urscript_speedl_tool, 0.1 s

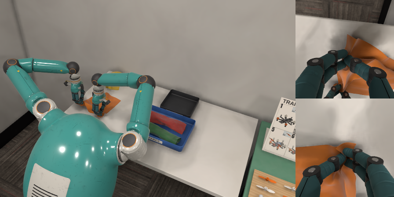R -229 1145 1241, -1 100 -3, -57 -3 -82, 0, tips 0 -7 145, 12 4 147, -12 4 147. L -351 1116 1302, 8 100 -3, 39 -1 92, 0, tips 0 7 145, 12 -3 147, -12 -3 146. Base. Camera 1163, 3 64 77, 100 -5 0

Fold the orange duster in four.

speedl(in_tool([0.000, 0.000, 0.000, 0.00, 0.00, 0.00]), a=5) # right
rq_move(255) # right
set_thumb([0.000, 0.000, 0.000]) # right
set_index([0.000, 0.000, 0.000]) # right
set_middle([0.000, 0.000, 0.000]) # right
speedl(in_tool([0.000, 0.000, 0.000, 0.00, 0.00, 0.00]), a=5) # left
rq_move(255) # left
set_thumb([0.000, 0.000, 0.000]) # left
set_index([0.000, 0.000, 0.000]) # left
set_middle([0.000, 0.000, 0.000]) # left
set_base([0.000, 0.000, 0.00])
